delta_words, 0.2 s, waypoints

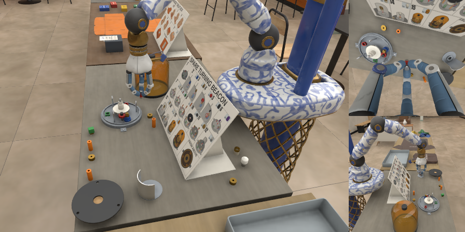R -102 510 816, 1 100 -1, -3 -1 -100, 7, tips 0 -12 146, 10 5 146, -9 5 147. Base. Camera 722, 2 60 80, 100 -4 0

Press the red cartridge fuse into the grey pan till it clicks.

R left 24 down 12 away 47 tipaway 0 close 7t500508496i490494494m512495494 B500500500
